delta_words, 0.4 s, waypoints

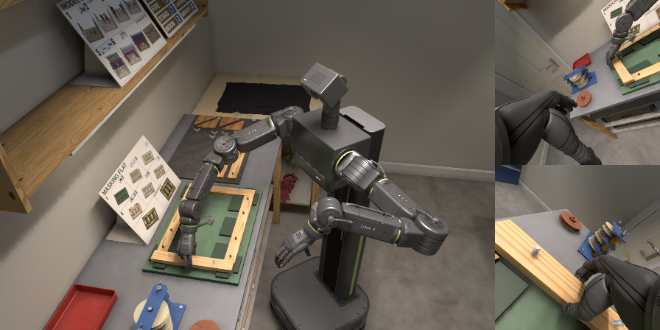R -250 1191 993, 1 100 0, -20 0 -98, 38, tips 13 13 105, 20 63 105, 5 63 105, -8 34 49, -17 32 46. L 109 959 805, 0 100 0, 98 0 22, 81, tips 13 10 103, 18 -89 104, 3 -90 105, -11 -90 102, -24 -88 86. Base. Camera 1243, -2 60 80, 100 3 0

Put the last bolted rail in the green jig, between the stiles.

R down 10 away 1 tipaway 0 close 15t503535489i498483496m500482494r500500500l501500500 L right 0 tipaway 0 B500500500
